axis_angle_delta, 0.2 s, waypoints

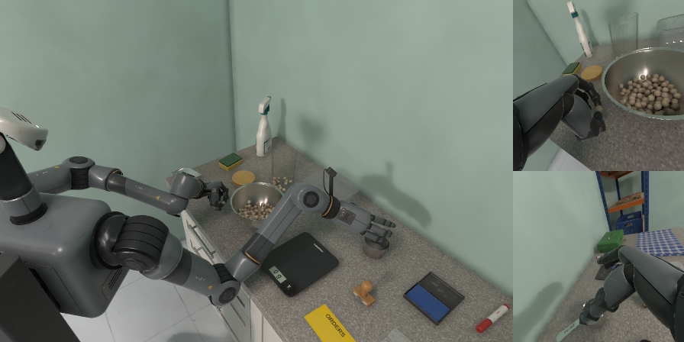R 366 -769 202, 58 -57 -58, -68 -73 5, 96, tips 17 -13 122, 29 105 124, 6 107 125, -18 107 121. L 478 -283 72, 3 -32 -95, -100 3 -5, 0, tips 17 -35 108, 25 -58 109, 6 -44 75, -13 -40 66. Camera -339 -554 874, 78 14 -61, 17 -98 0

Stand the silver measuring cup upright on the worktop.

right position: 0.0 0.0 0.0; thumb: -0.1 0.0 0.0; index: 0.0 0.2 -0.1; middle: 0.0 0.0 0.0; ring: 0.0 0.0 0.0
left position: 0.0 -0.2 2.9; rotation: -0.23 -0.33 -0.92 7.2; gripper: 0.1; thumb: 0.0 -0.1 -0.1; index: 0.0 0.2 0.0; middle: 0.0 0.0 0.0; ring: 0.0 0.0 0.0
